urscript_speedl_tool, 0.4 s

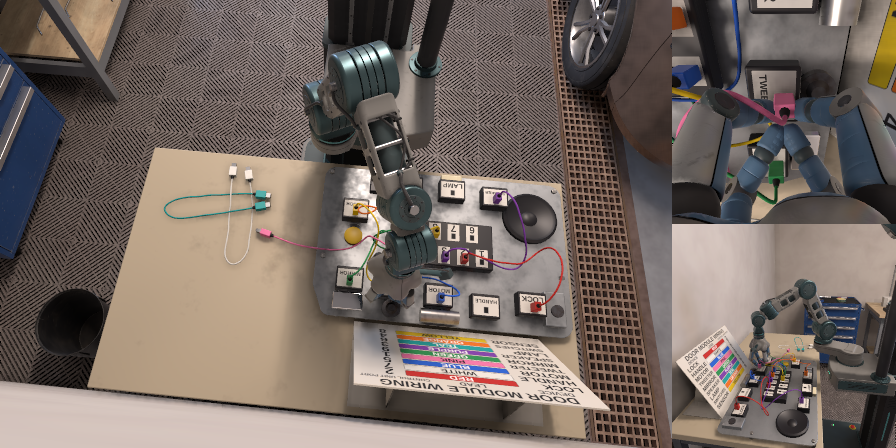R 121 1000 259, -5 100 0, -77 -4 -64, 10, tips 0 -21 156, 22 0 157, 0 9 151, -9 0 151. Base. Camera 1074, 1 93 38, 100 -1 0

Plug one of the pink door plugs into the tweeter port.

speedl(in_tool([0.000, -0.002, 0.009, 0.01, 0.00, 0.00]), a=5)
rq_move(255)
set_thumb([0.000, 0.000, 0.000])
set_index([0.000, 0.000, 0.000])
set_middle([0.000, 0.000, 0.000])
set_ring([0.000, 0.000, 0.000])
set_base([0.000, 0.000, 0.000])
